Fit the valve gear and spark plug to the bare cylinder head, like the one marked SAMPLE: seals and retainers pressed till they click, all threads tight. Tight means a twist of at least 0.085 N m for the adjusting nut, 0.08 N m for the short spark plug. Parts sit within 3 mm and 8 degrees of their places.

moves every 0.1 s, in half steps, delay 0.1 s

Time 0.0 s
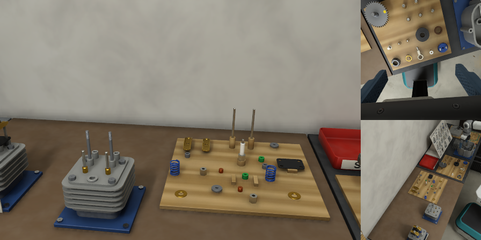C524 R628533372500600501594500465110e585453292

hold
B502500506
B508500520
R499500502 B514501541
B519501560
R498500501 B522501572
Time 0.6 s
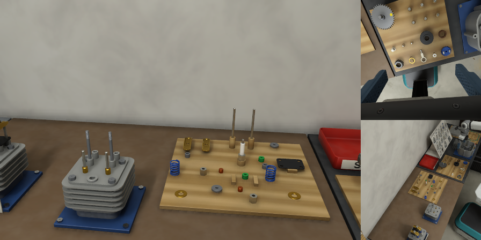C524 R624533379500600501595500470110e585453296

B522502575
B518502567
B512503551
hold
R500500500
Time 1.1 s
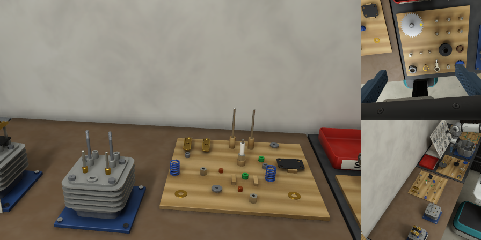C524 R607533394500600501599500486110e583453307

R503500497
hold
hold
hold
hold
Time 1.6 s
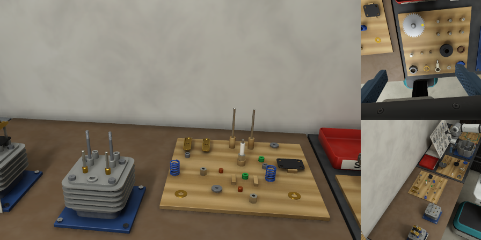C524 R607533394500600501599500487110e583453307

R489506511 B500500500
R473516524502500501500
R453530543
R439542556502500501460
R428554565500500500460
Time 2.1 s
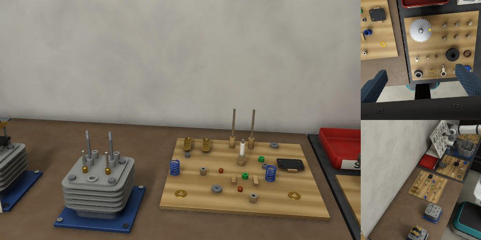C524 R600538400500600502599500487110e582453311

R425564569500500500462
R428570567
R431574562502498501500
R434582559
R440588554
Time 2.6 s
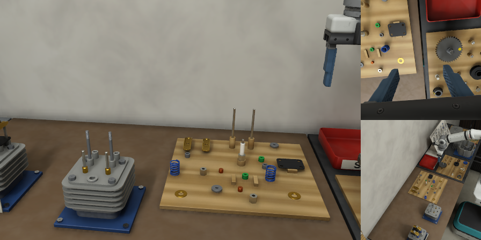C524 R581556418500600501599500488069e579460330

R447594550
R452600545
R458606538
R467610530
R478608521
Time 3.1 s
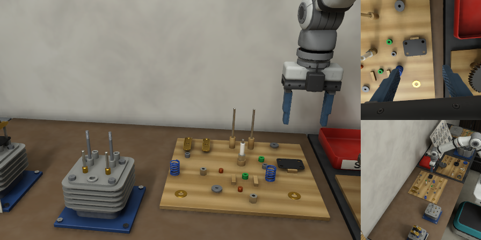C524 R568582430500600501599500488069e573472350

R486598513
R494572507
R498546501
R500522500
hold
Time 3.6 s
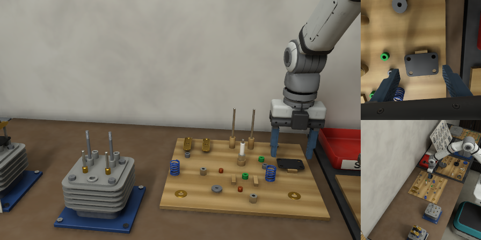C524 R565602433500600502599500488069e571483361

hold
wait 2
R501506502
R501514502498498499500
R503518503
R503518503
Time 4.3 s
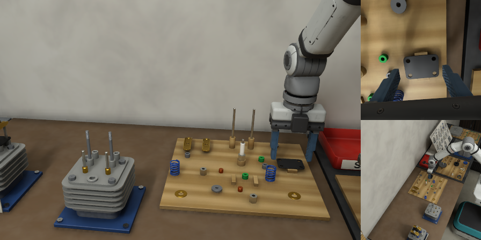C524 R565604433500600501599500488069e571484363

R501516502
R500514500
R500510500
hold
hold
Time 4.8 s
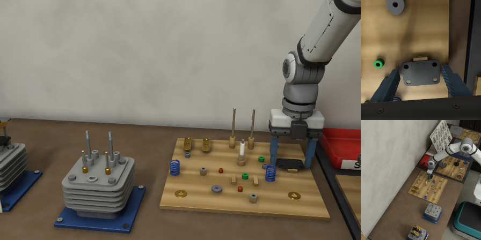C524 R565608434500600501599500488069e571487365

R500498500500500500479
hold
hold
hold
hold
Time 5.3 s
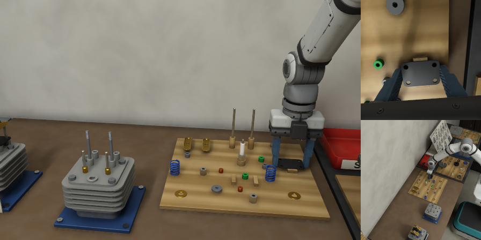C524 R565608434500600501599500488059e571487365

hold
R496484499
R488464497
R466444489
R443432482
R419430476
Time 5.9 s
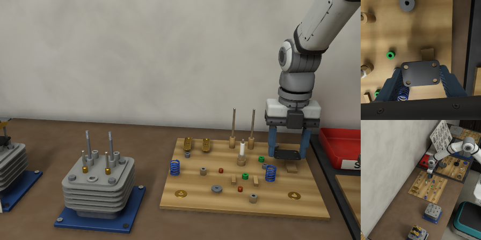C524 R561599432500600501599500488059e570483361

R406436472499500502500
R398444470
R396450472
R392454469
R391458468
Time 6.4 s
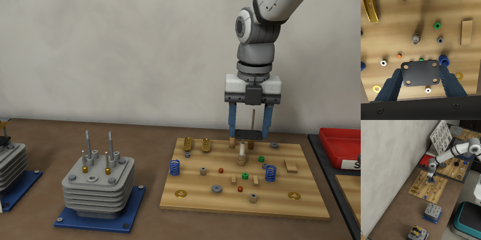C524 R535584425500600501599501488059e559475351

R391460468500502500500
R391462468
R390466470
R390468470499500502500
R389472468
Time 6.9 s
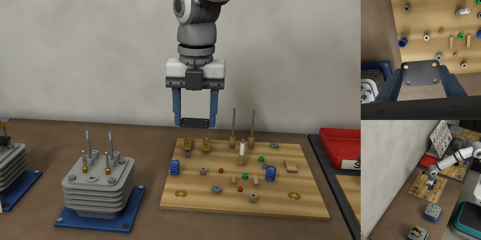C524 R505574416500600501599500488059e547473344

R389474466
R387476467
R388480469
R394488469
R404498472
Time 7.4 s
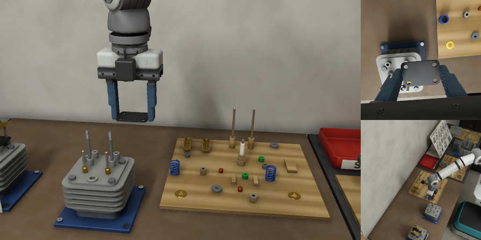C524 R475567408499600501599501487059e534477341

R433508480
R461514489
R485510496
hold
hold
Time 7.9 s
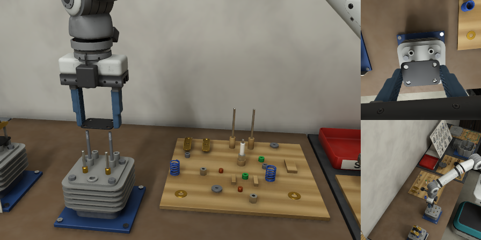C524 R462569404499600501599501487059e525483340

R502500501
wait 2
R502502501
R504506501498502499500
R504510501
R502512501
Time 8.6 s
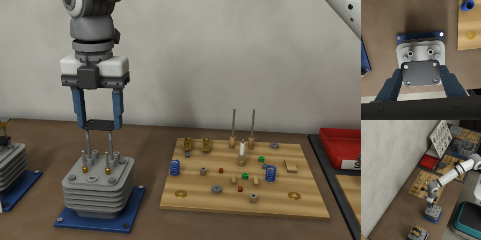C524 R463570404499600500599501487059e525483341

R500514500
R500520500
R500534500
R500546500
R500550500
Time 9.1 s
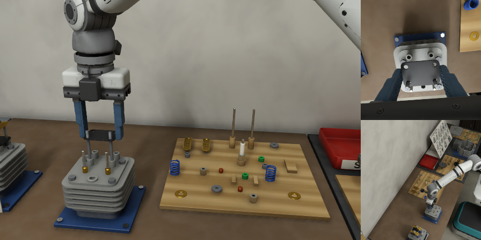C524 R463577404499600500599501487059e524485342

R500548500
R500534500
R500520500
R500508500
hold
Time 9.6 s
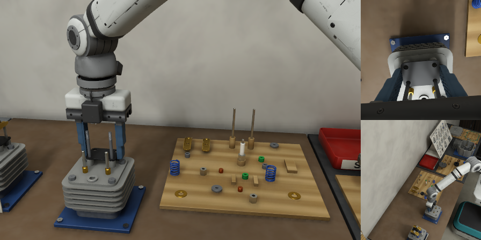C524 R463586404499600500599501487059e522489344

hold
R500500500500500500510
R500500500500500500508
hold
hold
R501490498
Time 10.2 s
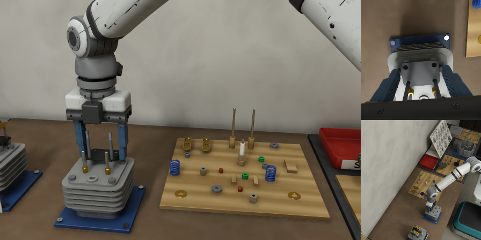C524 R463586404499600500599501487067e522489344

R501472498
R514458510
R534454526
R560460545500500500460
R583468562500500500460
